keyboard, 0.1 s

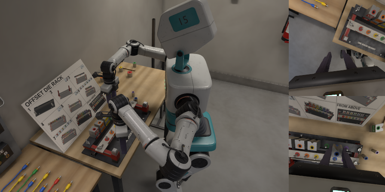R -202 879 1004, 0 100 0, 40 0 92, 38. L -103 812 634, 0 100 0, -13 0 99, 47. Base. Camera 1004, -1 63 77, 100 1 0

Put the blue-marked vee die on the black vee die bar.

R> f5 x38
